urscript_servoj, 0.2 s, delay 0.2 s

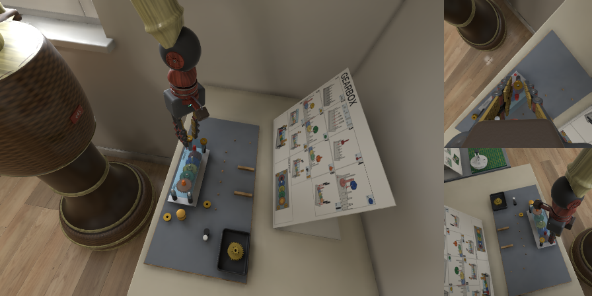R joints 3 25 41 89 0 24 -136, 559 -29 97, -1 0 -100, 74 68 0, 28. Torso joints 351. Base. Camera 661 -419 606, 0 57 -82, 99 8 6
servoj([0.0580, 0.4371, 0.7232, 1.5550, 0.0056, 0.4266, -2.3776])
rq_move(201)
set_torso([0.351])
set_base([0.000, 0.000, 0.0000])

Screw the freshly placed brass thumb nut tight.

servoj([0.0566, 0.4378, 0.7232, 1.5530, 0.0025, 0.4296, -2.2467])
rq_move(225)
